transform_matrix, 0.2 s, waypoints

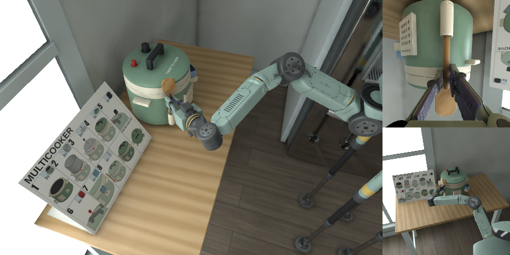R 921 172 183, 76 -61 -21, 63 78 -1, 15. Base. Camera 635 812 911, 19 -59 -79, -95 -31 0
matrix: -0.169 0.627 0.760 0.921 0.125 0.779 -0.615 0.172 -0.978 -0.009 -0.210 0.183; gripper: 0.015
base: 0.000 0.000 0.000

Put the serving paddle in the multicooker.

matrix: -0.170 0.628 0.760 0.921 0.126 0.778 -0.615 0.172 -0.977 -0.009 -0.211 0.159; gripper: 0.000
